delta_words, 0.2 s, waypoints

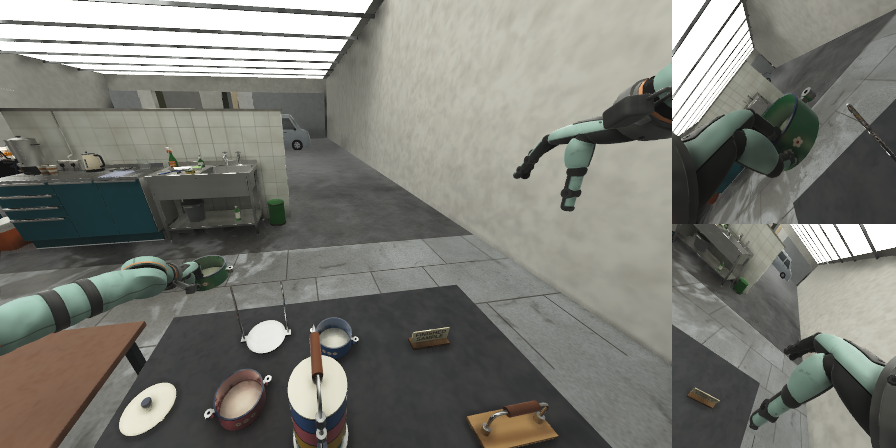R 318 97 337, 1 98 21, 2 -21 98, 81, tips 13 -10 103, 18 89 104, 3 90 105. L -409 448 525, -3 96 28, 7 28 -96, 0, tips 13 -31 103, 20 -40 105, 5 -40 105. Base. Camera 695, 0 43 90, 100 0 0

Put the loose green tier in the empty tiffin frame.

R right 0t500500500i500500500m500500500 L right 37 up 37 away 7 ccw 1t507464477i493520488m498518486 B500500500
